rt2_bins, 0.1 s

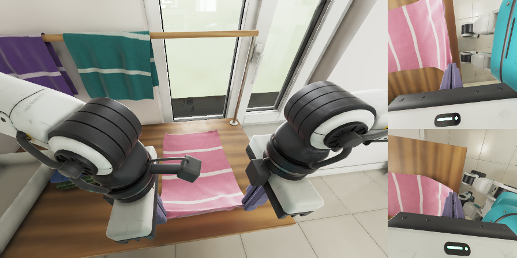R 291 -129 107, 1 7 -100, -99 -12 -2, 2. L 265 75 104, 2 -7 -100, -99 -13 -2, 2. Base. Head 0 42. Camera 154 0 466, 74 0 -67, 0 -100 0

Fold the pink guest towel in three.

0 128 128 134 128 128 128 255 127 128 135 128 128 128 255 128 128 128 128 128
